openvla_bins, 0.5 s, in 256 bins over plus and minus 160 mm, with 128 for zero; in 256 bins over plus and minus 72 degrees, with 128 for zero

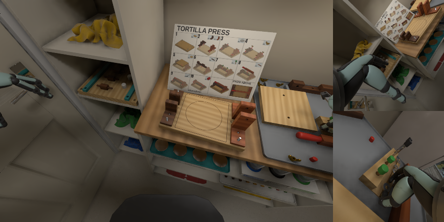R 674 84 546, 1 61 79, 96 21 -17, 15, tips 14 20 91, 14 59 91, 5 37 62. L -322 -8 304, 0 61 79, -51 68 -52, 81, tips 13 10 103, 18 -89 104, 3 -90 105. Base. Camera 499, 0 -61 -79

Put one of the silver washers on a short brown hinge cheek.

128 128 128 128 128 128 19 128 130 127 128 126 126 129 128 126 128 128 128 128 128 128 255 128 128 128 128 128 128 128 128 128 128 128 128
